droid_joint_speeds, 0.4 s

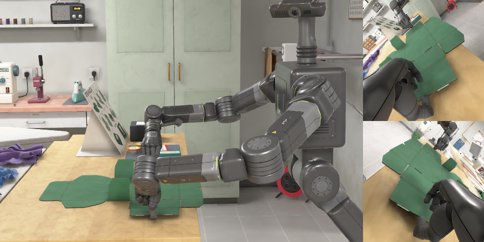R joints 51 47 -48 66 112 -82 -85, 492 -275 10, 0 23 -97, 0 97 23, 17, tips 17 24 106, 17 68 108, 6 43 74, -10 40 66, -22 39 60. L joints 60 50 -67 72 123 -69 -84, 489 238 8, 0 -23 -97, -2 97 -23, 17, tips 16 -23 106, 17 -68 108, 6 -43 74, -10 -40 66, -21 -39 60. Torso joints 315. Base. Camera 436 1831 581, -2 -98 -19, -100 2 -1

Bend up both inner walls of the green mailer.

[0.13, 0.05, -0.07, 0.23, 0.01, 0.05, 0.27, 0.99, -0.001, -0.001, 0.003, 0.000, 0.000, 0.000, 0.000, 0.000, 0.000, 0.000, 0.000, 0.000, 0.000, 0.000, 0.000, 0.14, 0.00, 0.00, 0.16, -0.08, -0.01, 0.26, 0.98, 0.001, -0.001, 0.005, 0.000, 0.000, 0.000, 0.000, 0.000, 0.000, 0.000, 0.000, 0.000, 0.000, 0.000, 0.000, 0.000, 0.000, 0.000, 0.000]
